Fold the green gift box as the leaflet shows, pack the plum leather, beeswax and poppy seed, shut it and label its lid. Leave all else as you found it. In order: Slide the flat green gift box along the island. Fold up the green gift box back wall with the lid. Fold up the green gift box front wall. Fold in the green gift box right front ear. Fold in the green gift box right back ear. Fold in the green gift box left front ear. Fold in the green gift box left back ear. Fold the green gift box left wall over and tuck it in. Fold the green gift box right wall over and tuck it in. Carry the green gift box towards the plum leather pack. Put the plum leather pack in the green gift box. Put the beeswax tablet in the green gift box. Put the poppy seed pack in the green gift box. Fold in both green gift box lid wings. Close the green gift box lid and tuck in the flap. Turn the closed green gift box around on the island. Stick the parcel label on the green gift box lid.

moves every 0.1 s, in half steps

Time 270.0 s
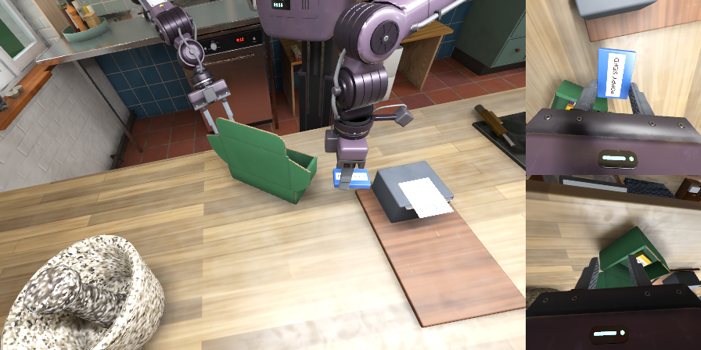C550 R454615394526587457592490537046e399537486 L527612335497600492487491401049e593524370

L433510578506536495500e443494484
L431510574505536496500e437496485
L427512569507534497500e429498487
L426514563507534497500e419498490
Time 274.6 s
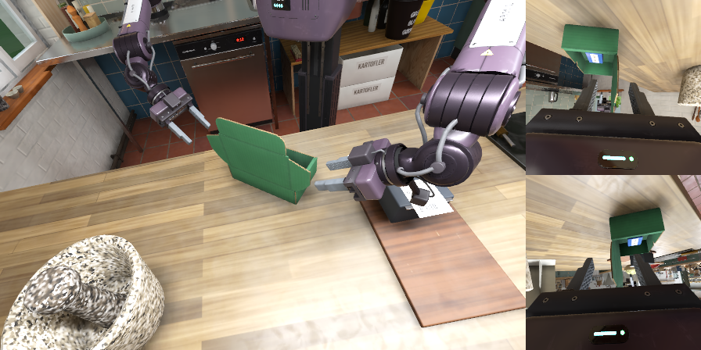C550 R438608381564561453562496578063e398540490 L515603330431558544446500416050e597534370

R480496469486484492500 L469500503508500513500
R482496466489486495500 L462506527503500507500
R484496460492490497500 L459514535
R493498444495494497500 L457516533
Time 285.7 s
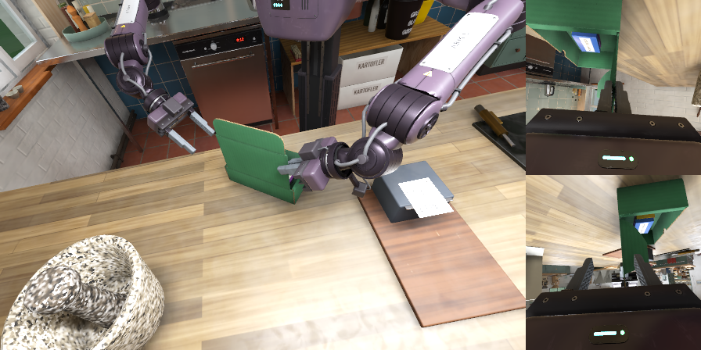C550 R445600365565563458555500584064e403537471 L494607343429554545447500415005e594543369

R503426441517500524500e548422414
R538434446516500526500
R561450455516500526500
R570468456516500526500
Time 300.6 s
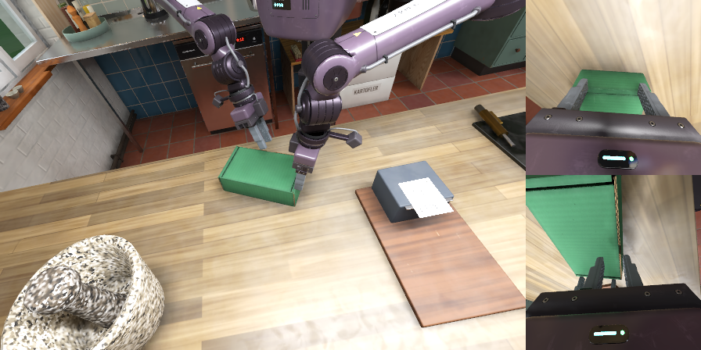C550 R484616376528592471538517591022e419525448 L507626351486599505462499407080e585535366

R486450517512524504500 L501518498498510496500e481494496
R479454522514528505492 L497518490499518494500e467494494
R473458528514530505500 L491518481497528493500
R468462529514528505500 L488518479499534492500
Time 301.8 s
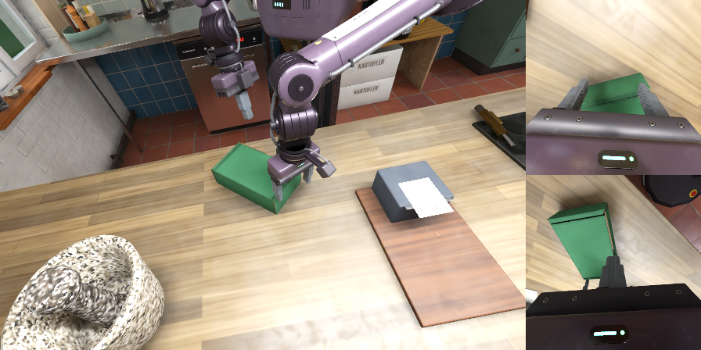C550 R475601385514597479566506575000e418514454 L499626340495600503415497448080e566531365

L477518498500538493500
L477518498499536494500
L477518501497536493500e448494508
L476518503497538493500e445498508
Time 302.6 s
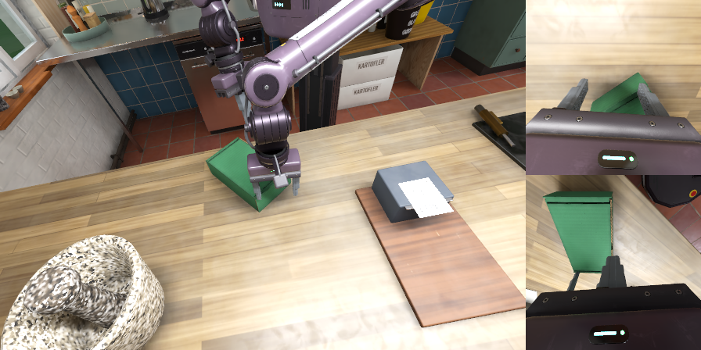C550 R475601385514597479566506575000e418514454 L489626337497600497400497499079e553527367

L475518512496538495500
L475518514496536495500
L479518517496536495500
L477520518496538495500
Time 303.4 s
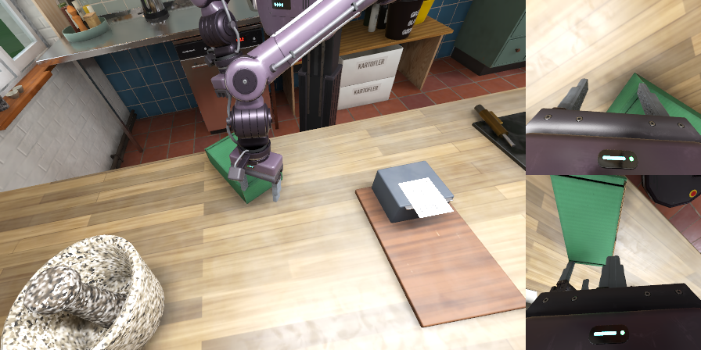C550 R475601385514597479566506575000e418514454 L478626339494600493413498549079e546524370

L486520524497532498500
L491520523498524496500e484520501
L497520518499516494500
hold
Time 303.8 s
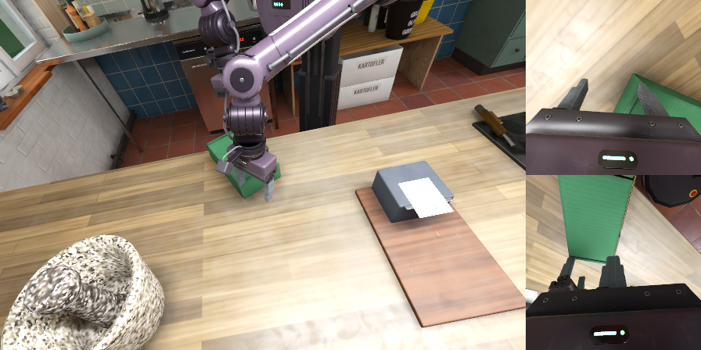C550 R475601385514597479566506575000e418514454 L475626342491599492422498563080e546525369

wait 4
R497500500
hold
hold
hold
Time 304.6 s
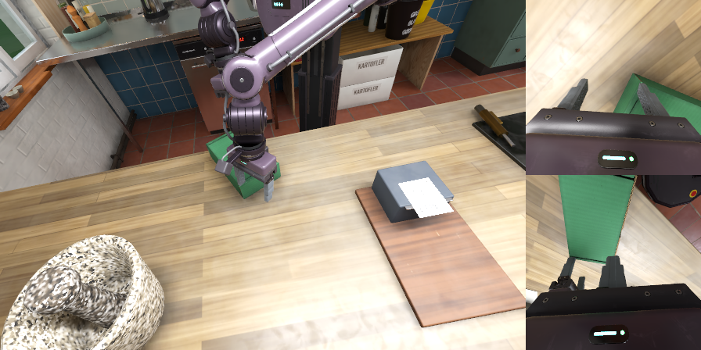C550 R475601385514597479566506575000e418514454 L475626342491599493423498563080e546525369

R471508499
R442516496 L505518511
R419526494 L503518510497502493500
R406534495 L503516510
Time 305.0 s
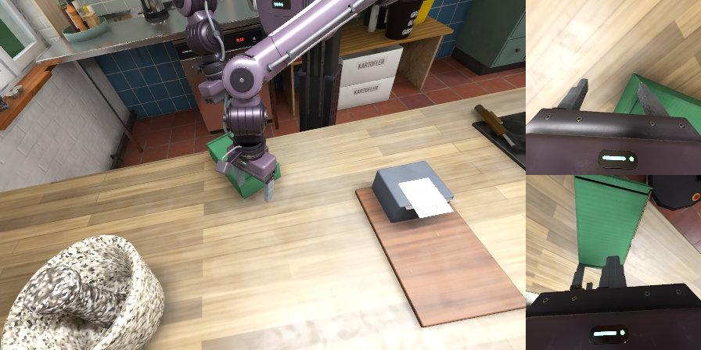C550 R464604384514597480566506575000e414516458 L475625342491599492423498564080e546525369

R406540495 L501516508
R413544492
R415548492500500500500e489522509
R418554491e493522503
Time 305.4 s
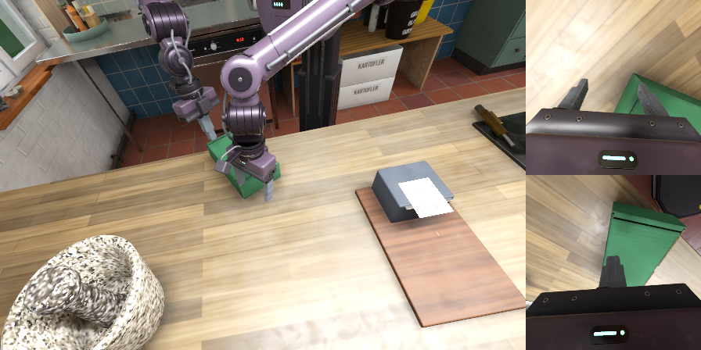C550 R444614382515597480566506575000e409521462 L475625342492599492423498564079e545525370

R440560495
R467564499
R493562503
R512552511
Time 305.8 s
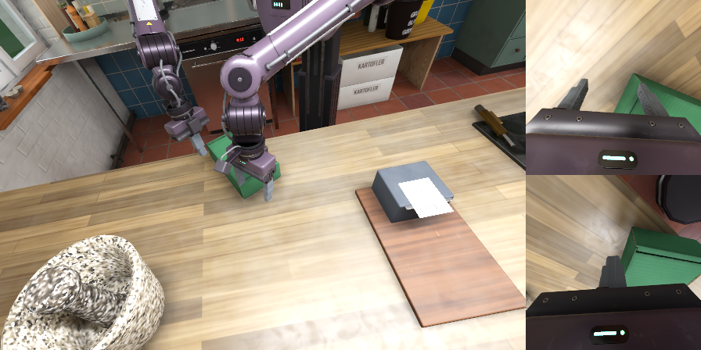C550 R436628381515597480566506575000e408528461 L475625342492599492423499564079e545525370

R527530521
R538508529
R549498534e498494506
R560500537
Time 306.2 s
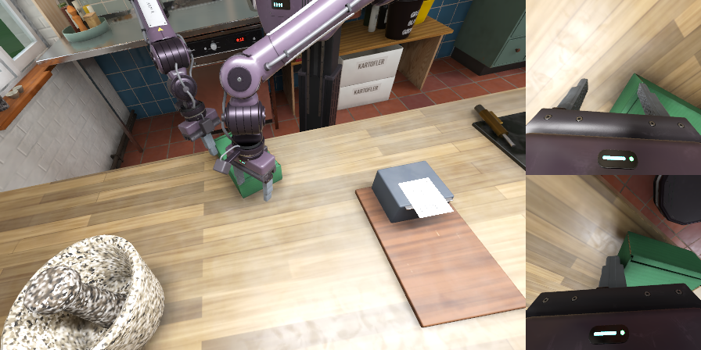C550 R443632387514597479566506575000e407530463 L475625342492599492423498564080e545525370

R565500533 L505516503498504496500
R564500528 L503516500498510496500
R566500522 L501516498498514496500
R568500518 L501516498498516496500
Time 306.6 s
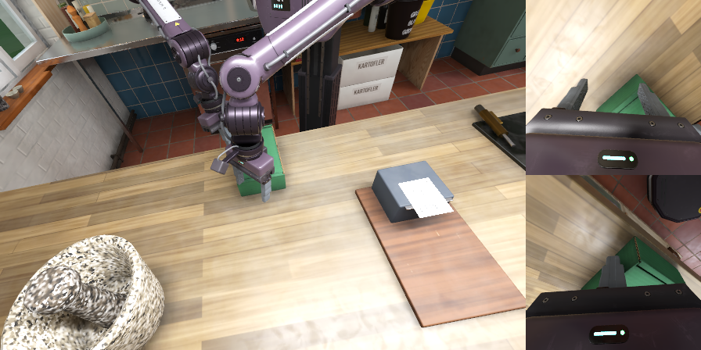C550 R455632393514597479566507575000e408530462 L474625342491599493427498568080e545525370

R570500512 L500516500498516496500
R569498507501500498500e525500461 L500516500498516496500
R569498499 L500516500496518495500
R569498492 L500514500496518495500
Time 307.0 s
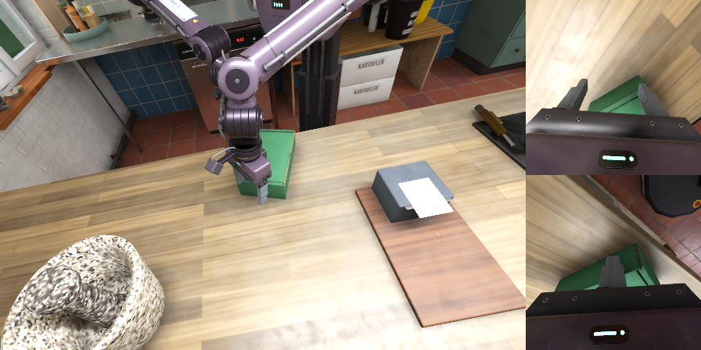C550 R472631395515597480566506575000e413531454 L473625341490599494437498578080e543524370

R568500487 L502516501498514496500
R566500483 L503516500497510498500
R562500478
R556500476 L506516502496502495500
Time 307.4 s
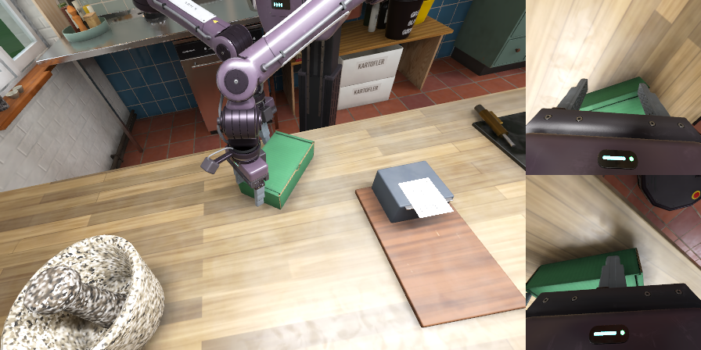C550 R486632391515597480566506575000e421533444 L472625341489599495444498583080e543524371

R540498482
R522496489e518494485
R507488497
R495474504
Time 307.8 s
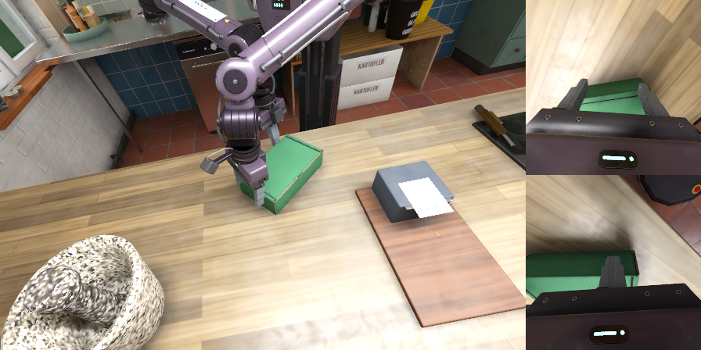C550 R492630388515597480566506575000e426533440 L472625340490599495444498583080e542524371

R489456509
R488438511
R485428511
R479424505
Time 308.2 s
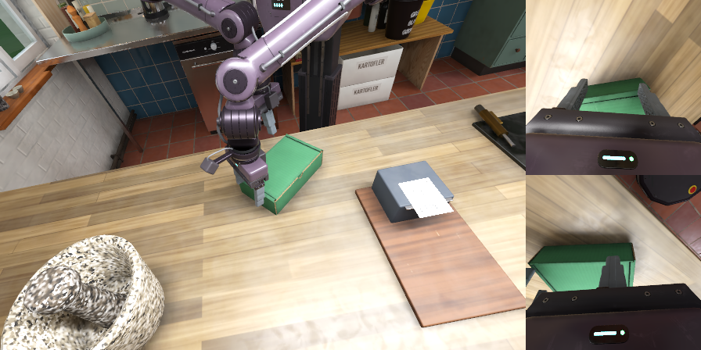C550 R489620390515597479566506575000e422526445 L472625340490599495444498583080e542524371

R463428494e482458529
R447434482
R442446479
R451462480
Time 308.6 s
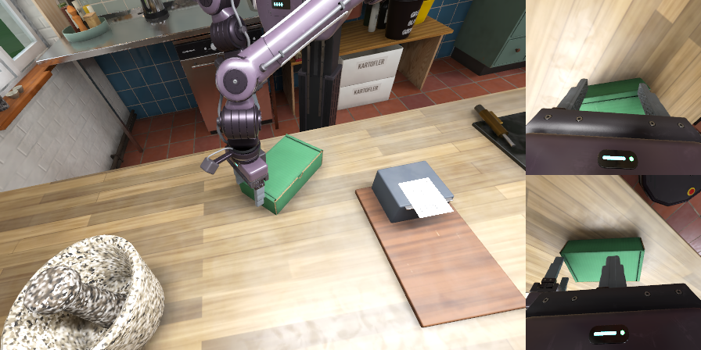C550 R479604387515597480566506575000e417518452 L472625340490599495444498583080e542524371

R470480487
hold
hold
R502500501
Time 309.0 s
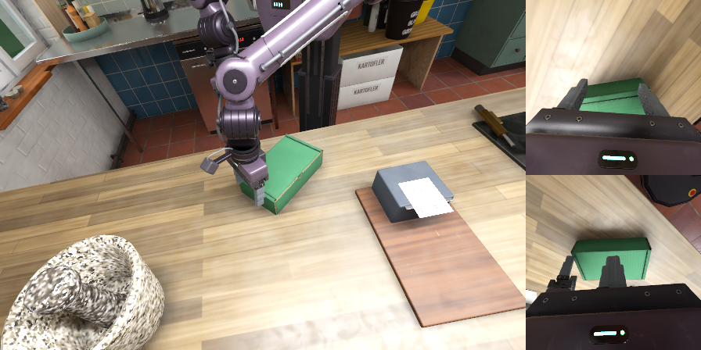C550 R475601385515597480566506575000e417517453 L472625340490599495444498583080e542524371

hold
hold
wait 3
L506500502500496503497
L506486499505492511492
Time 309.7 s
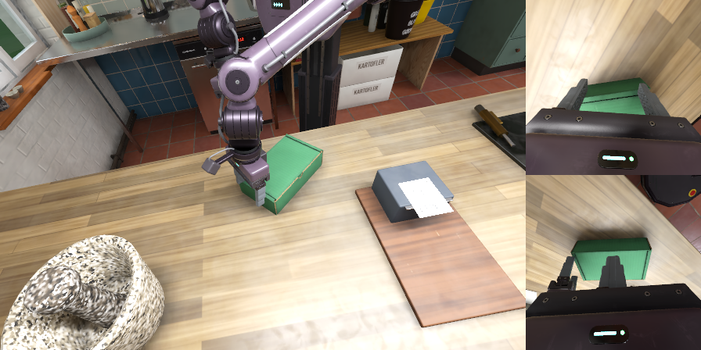C550 R475601385515597480566506575000e417517453 L472625340488599497442496581080e543524370

L508470496508488520500
L515458496510486524487
R505498503 L530456492513486526500
L545458485513486526490
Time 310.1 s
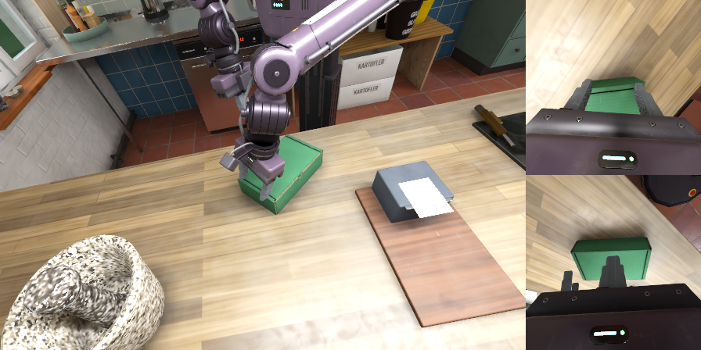C550 R475601385515597480566506575000e417517453 L477617338470595502436478574062e560523367

L561464479513486526500
L573466473515486528495
L585470469515484528500
L595470469513484526495
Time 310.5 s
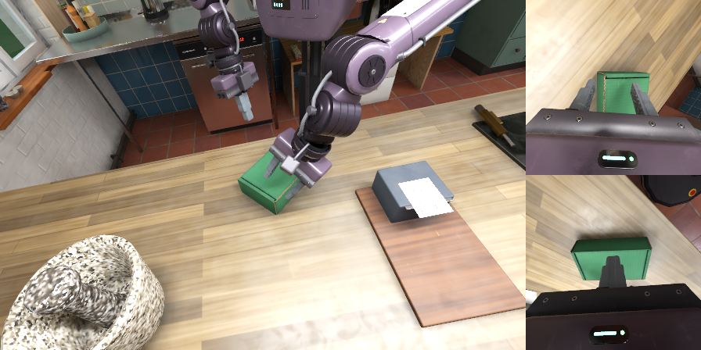C550 R475601385515597480566506575000e417517453 L494610332451587507435458563052e586526368

L599474470513486526500
L601478468513486526496
L598484471514486525500
L596488472514486525496
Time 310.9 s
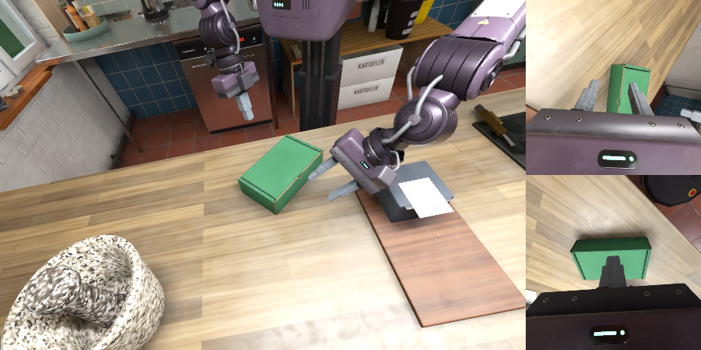C550 R475601385515597480566506575000e417517453 L516605324434574509439439551044e608531376

L592492474513486526500
L590496476513484526497
L595498476513484526500
L600498475513486526497
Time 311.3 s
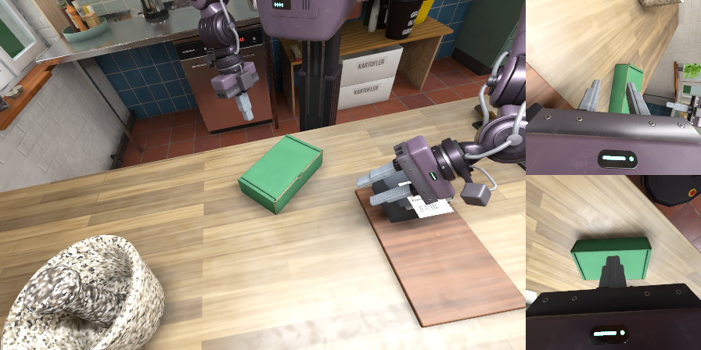C550 R475601385515597480566506575000e417517453 L534605319421560508446425538041e620537384

L604500473513486526500
L604500473513484526496
L599498477514484525500
L591498481513486524497
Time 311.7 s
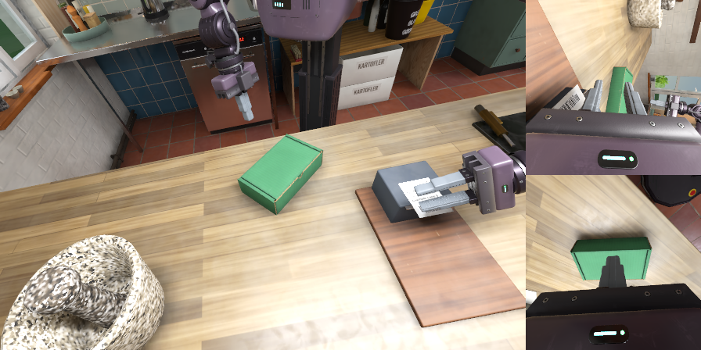C550 R475601385515597480566506575000e416517453 L560605312409541502461411523031e624540389

L570498488509490519500
L546498498507494515500
L532496500506494512500
L529498501505494511500
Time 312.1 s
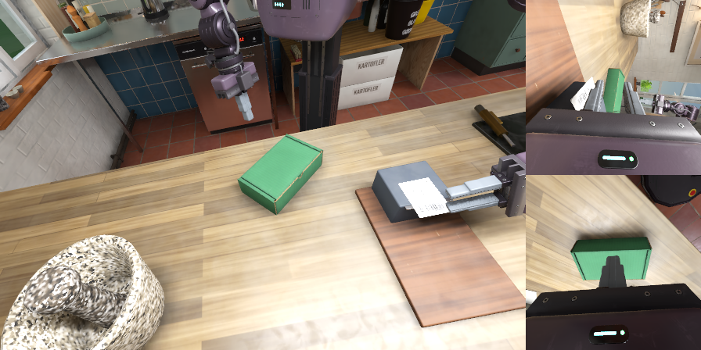C550 R475601385515597480566506575000e416517454 L570605310405531500469406516031e626544391

L529496501505494511500
L530500502505492511500
L528500505505492513500e495544504
L528502510507492515500e492552504
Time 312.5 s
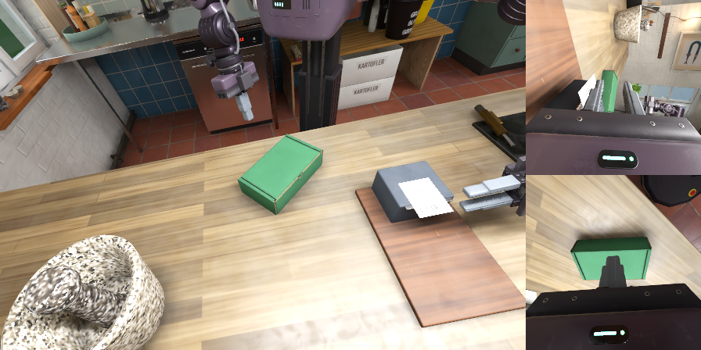C550 R475601385515597480566506575000e416517453 L577605310403522496477403510031e626551393

L528502510507492515500
L526508516509490516500
L524520524511490520500
L519530528509490519500
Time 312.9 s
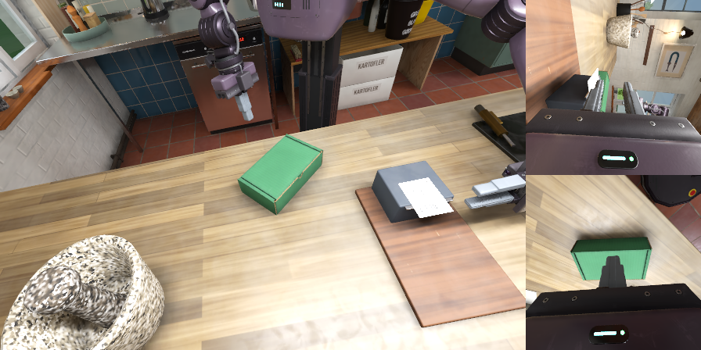C550 R475601385515597480566506575000e416517453 L583609313401510490489401502031e626561397

L512534525507492515500
L505522518503494510500
L499508509
L498498503500500500500
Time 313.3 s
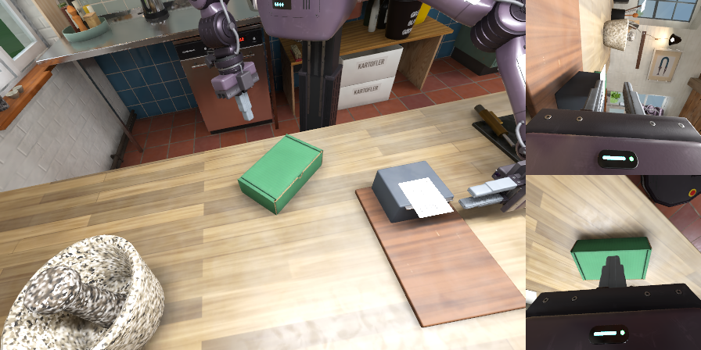C550 R475601385515597480566506575000e416517453 L584613316401505486495400500031e625568400

hold
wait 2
L498496506
L497494505
hold
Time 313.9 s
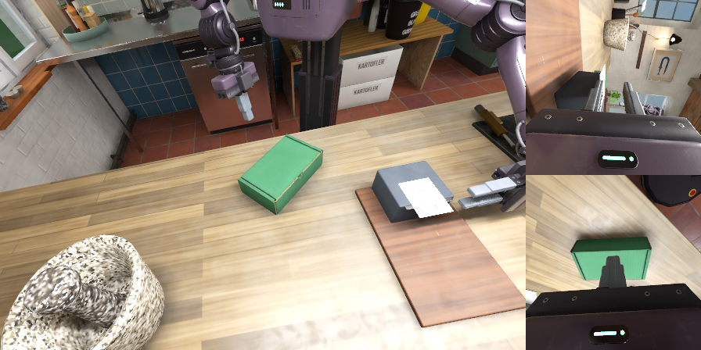C550 R475601385515597480566506575000e416517453 L584613316401505487495400499031e625567400

hold
L493512503
L490526500
L481526499
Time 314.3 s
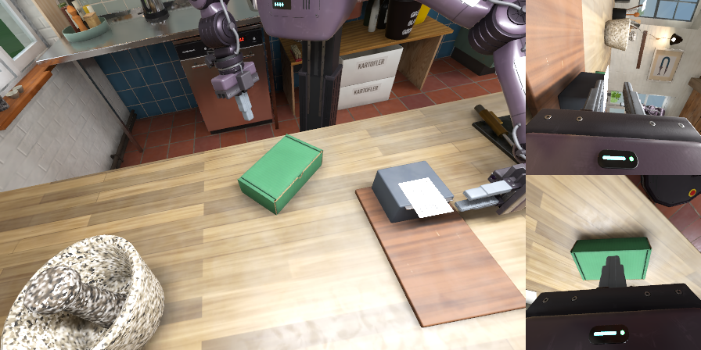C550 R475601385515597480566506575000e416517453 L583616315401505487495400500031e623569399

L474518499
L468510500
L467502501
L473498503500500500500
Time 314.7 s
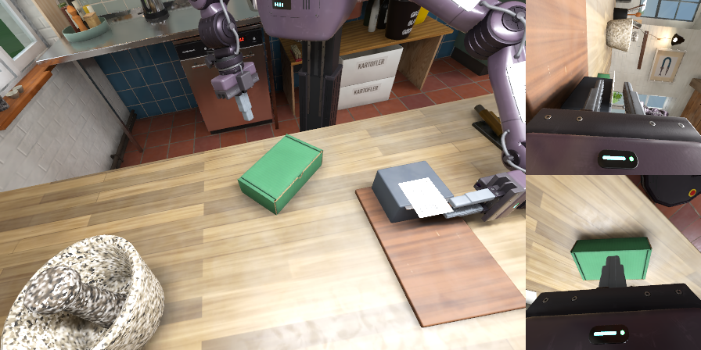C550 R475601385515597480566506575000e416517453 L576619314401505487495400499031e622570397

L480496503
L489498502
hold
L499498504
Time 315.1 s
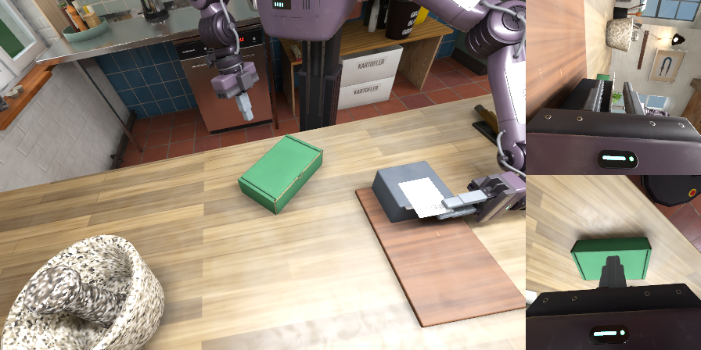C550 R475601385515597480566506575000e416517453 L573619314401505487495400499031e621570397

L499496504500500500469
hold
hold
hold
hold
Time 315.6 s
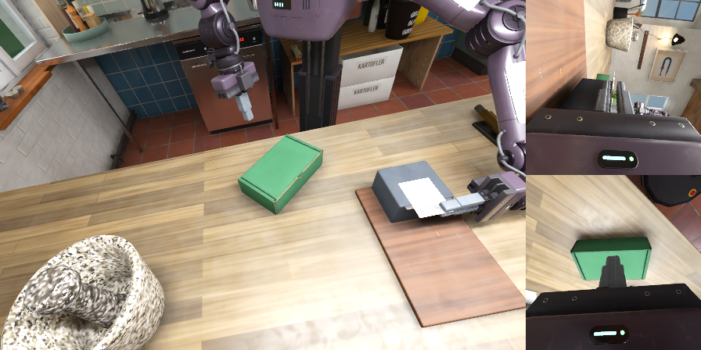C550 R475601385515597480566506575000e416517453 L573619314401505487495400499010e622570397

hold
hold
L500494503
L502490501
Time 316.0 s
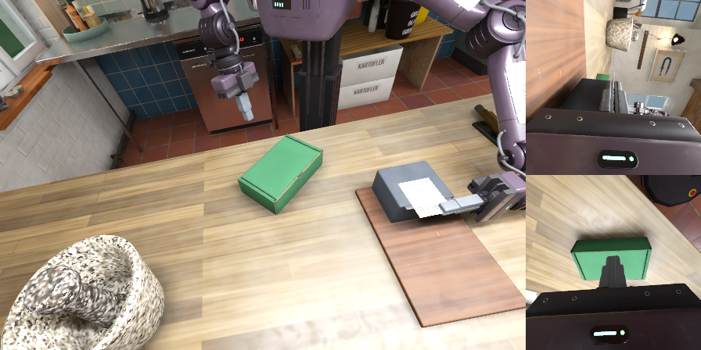C550 R475601385515597480566506575000e416517453 L573619314401505487495400499000e622570397

L501482498
L503474492
L501468488
L500466486
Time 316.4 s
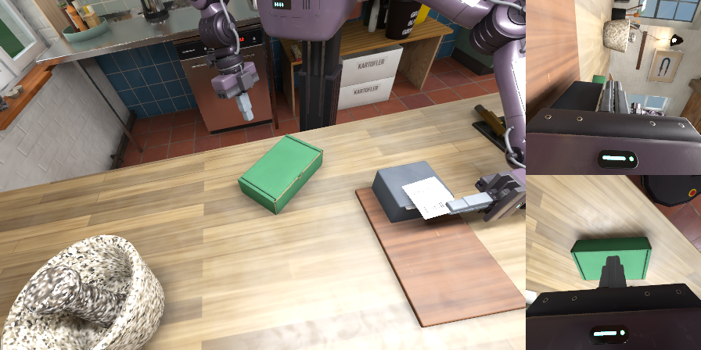C550 R475601385515597480566506575000e417517453 L574614311401505487495400499000e622567396

L502468487
L502472490
L501482496
hold
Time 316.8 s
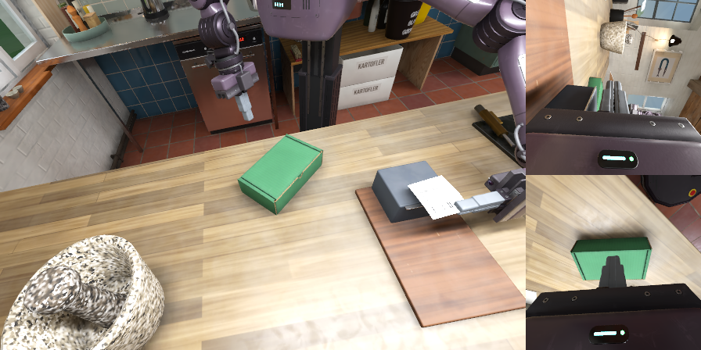C550 R475601385515597480566506575000e416517453 L574609309401505487495400499000e623565395

L499496504
hold
L498494506
L490482510500494500500
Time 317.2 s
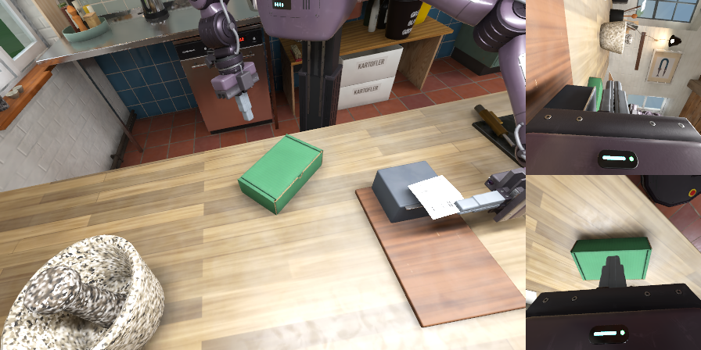C550 R475601385515597480566506575000e416517453 L574609309401505486495400499000e623565395

L476466517500486500500
L459458527500482500500
L442460537500480500500
L423470544499478502500
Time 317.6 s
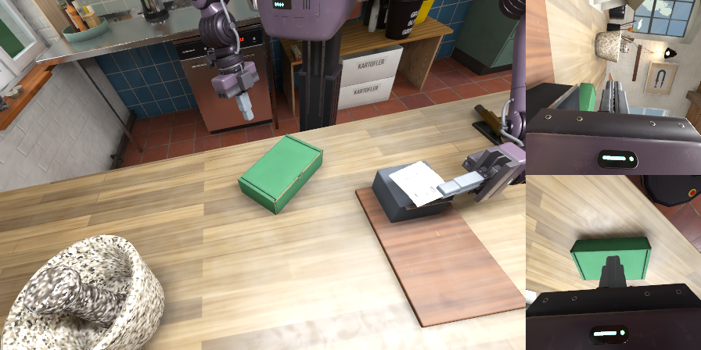C550 R475601385515597480566506575000e416517453 L563601315404505473495400498000e631551399

L412482548499476502500
L408490555502476501500
L409496563502476501500
L413500571500474500500
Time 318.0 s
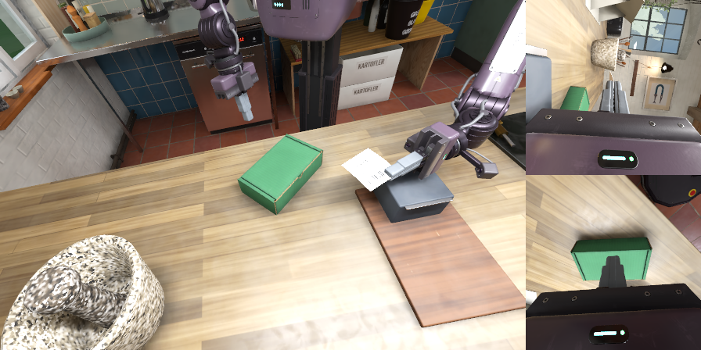C550 R475601385515597480566505575000e417517453 L546600325410505457496400497000e630536397

L420506576500472500500
L422512577502472501500
L423516575502472501500
L427518573500476500500
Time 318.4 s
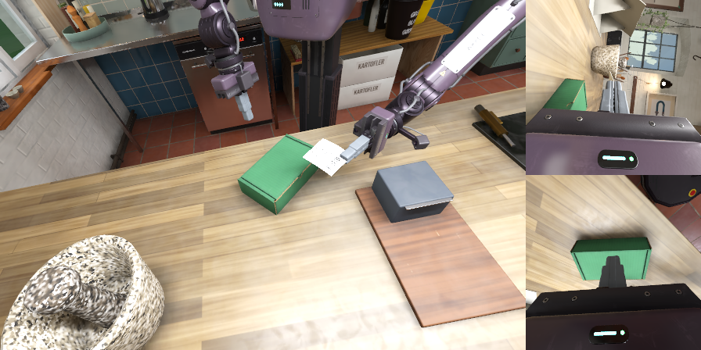C550 R475601385515597480566506575000e417517453 L526603342423505437497400495000e632544399

R502500501 L431524571500478500500e495624538
R509504494502504501500 L435530569500482500500
R516508487502508501500 L437534568500486500500
R525512478502512504500 L450536558500490500500
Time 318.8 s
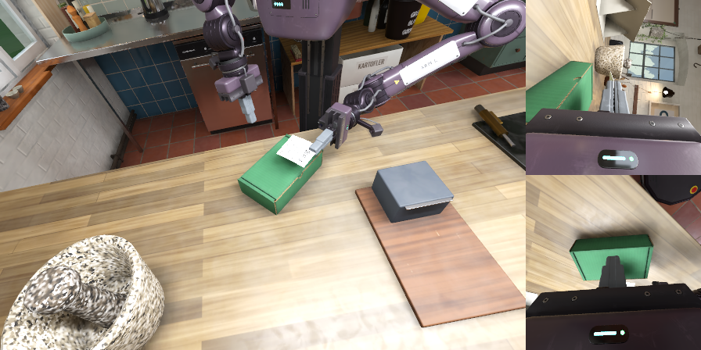C550 R478603383513597480569505572000e419518450 L512610357431505427498400494000e628572409

R531516473504514505500 L459530545500492500500
R535518471505516503500 L471522531
R534518473505516503500 L481516521
R528514478502512504500 L490508510
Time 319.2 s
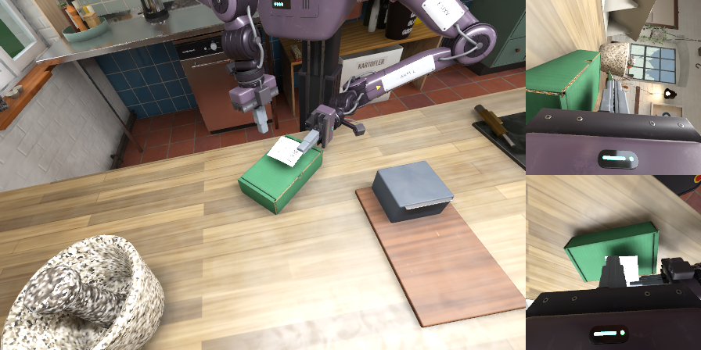C550 R485607376508598483577505564000e429520440 L506615362433505426498400494000e622584416

R519510484500508503500e533502477
R510504492500506500500 L499498504
R502500501500502500500
hold
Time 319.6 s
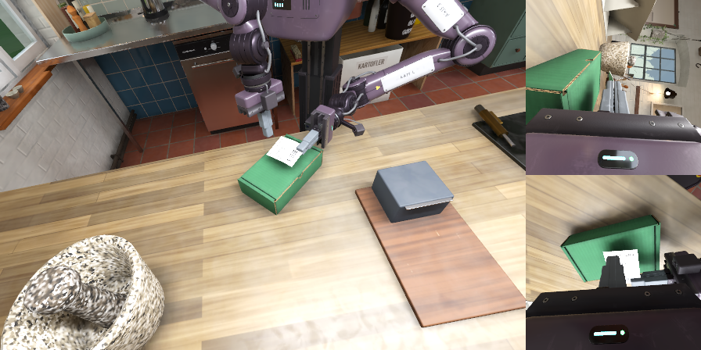C550 R487608374506598483579505562000e433520437 L506615362433505426498400494000e622585416

hold
hold
hold
L502500501
R499498504 L502502501
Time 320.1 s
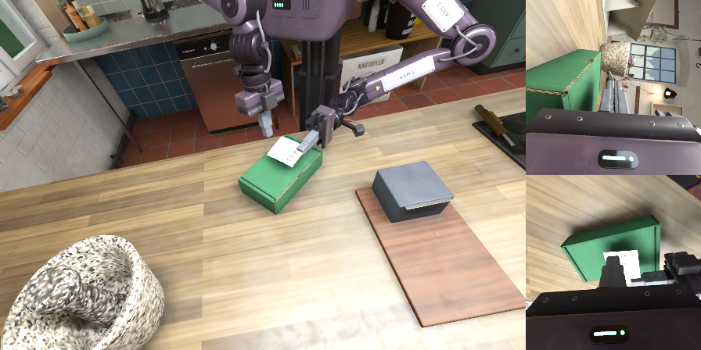C550 R487608374506598483578505562000e433520437 L507615362433505426498400494000e622585416

hold
hold
hold
R509514494 L497504505
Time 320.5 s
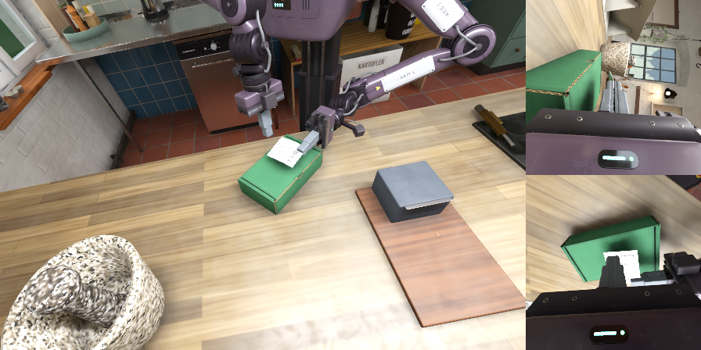C550 R487608374506598483578506562000e433520437 L507616362433505426498400494000e622585416

R519530484 L495510507500498500500
R521544483 L497514505500496500500
R519548484 L497516505499496502500
R510546492 L497516505
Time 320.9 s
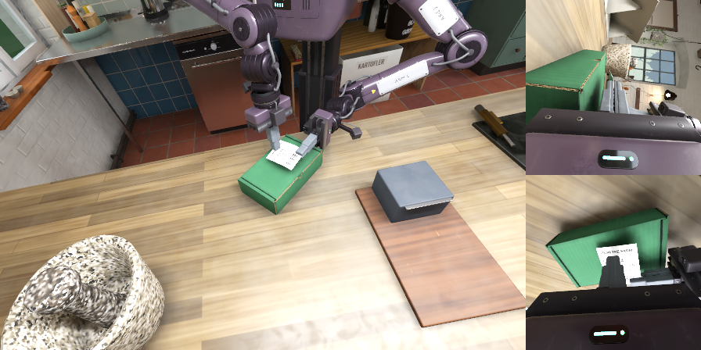C550 R492618370506598484578505562000e438526433 L506619363435505424499400495000e620588418

R504540498 L498514503
R502532501 L498510503
R499524504 L500506503
R500514503 L500502503
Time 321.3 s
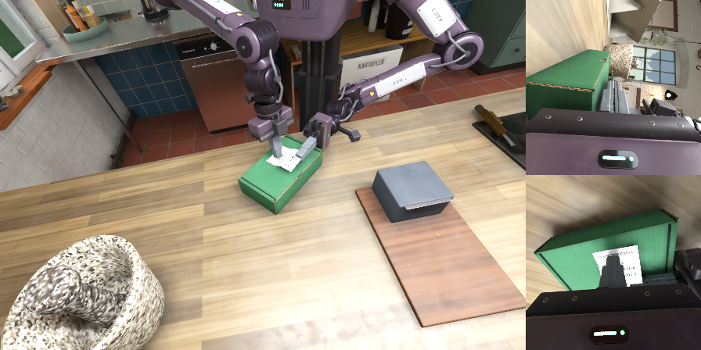C550 R492625369507598483578505562000e440530432 L506621363435505424499400494000e619589419

R498508503
R498506503
hold
hold
